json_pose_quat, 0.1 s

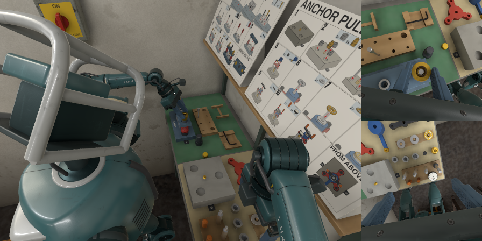R 383 -97 1122, 0 0 -100, 0 -100 0, 110. L 308 428 977, 50 -26 -82, -46 -89 0, 35. Base. Camera 202 -268 1605, 9 72 -69, 99 -16 -3
{"right": {"position": [0.383, -0.097, 1.122], "rotation": [0.000, -1.000, 0.001, 0.000], "gripper": 0.110}, "left": {"position": [0.308, 0.428, 0.977], "rotation": [0.071, 0.928, -0.226, 0.289], "gripper": 0.035}, "base": [0.000, 0.000, 0.000]}

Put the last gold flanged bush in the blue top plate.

{"left": {"position": [0.308, 0.428, 0.964], "gripper": 0.023}}
